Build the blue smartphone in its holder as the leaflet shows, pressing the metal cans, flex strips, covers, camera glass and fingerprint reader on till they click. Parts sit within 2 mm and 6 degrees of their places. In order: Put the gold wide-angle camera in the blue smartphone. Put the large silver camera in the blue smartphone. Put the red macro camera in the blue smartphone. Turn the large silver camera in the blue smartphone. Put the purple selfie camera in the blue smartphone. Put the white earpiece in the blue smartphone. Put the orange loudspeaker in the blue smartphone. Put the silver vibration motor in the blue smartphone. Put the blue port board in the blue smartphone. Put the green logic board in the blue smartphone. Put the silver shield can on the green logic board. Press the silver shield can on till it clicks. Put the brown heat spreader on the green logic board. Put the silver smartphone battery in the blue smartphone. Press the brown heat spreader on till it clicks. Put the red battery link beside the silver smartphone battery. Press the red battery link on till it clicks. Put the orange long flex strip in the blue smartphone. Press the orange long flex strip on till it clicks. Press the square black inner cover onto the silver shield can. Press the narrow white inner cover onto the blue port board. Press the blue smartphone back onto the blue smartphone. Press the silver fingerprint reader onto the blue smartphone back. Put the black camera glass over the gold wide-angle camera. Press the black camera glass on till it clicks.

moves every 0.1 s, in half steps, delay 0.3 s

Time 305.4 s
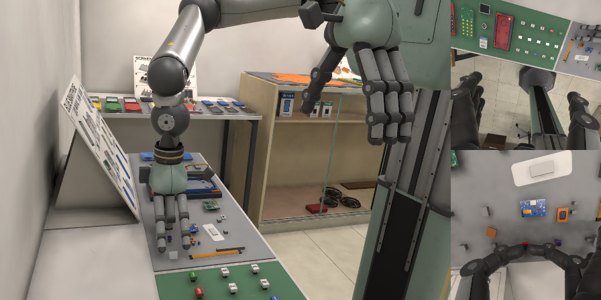C518 R476602431500600501529501404002t500489629i523602629m500509631r477598633e485492493 L542524370501600500456501590126t500576645i523426647m500426647r477426647e599424331

R502498501i500494505r500497502
R502488501t500504498i500494505m500495497r500496503
R500476500i500494505
R500474502i500494505r500499500
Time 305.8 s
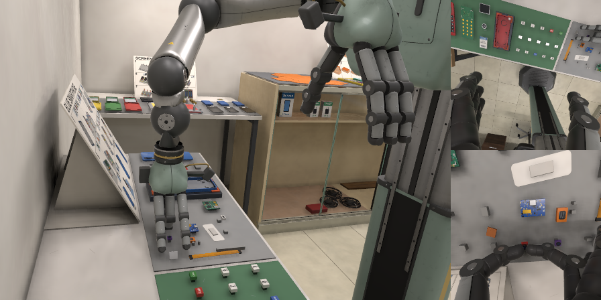C518 R476602431500600501529501404001t500488629i523601631m500508631r477596635e485492493 L542524370501600500456501590126t500576645i523426647m500426647r477426647e599424331

R502478501i500493505
Ri500497502
hold
R500498500i500498501r500504497
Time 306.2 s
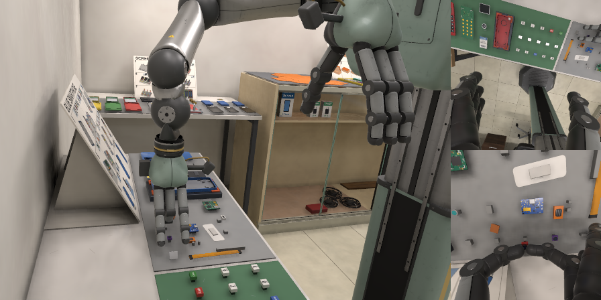C518 R476598431500600501529501404001t500489629i523594637m500508631r477589640e484490494 L542524370501600500456501590126t500576645i523426647m500426647r477426647e599424331

hold
R500496502i500496502
R502488508i500496502
R502478514
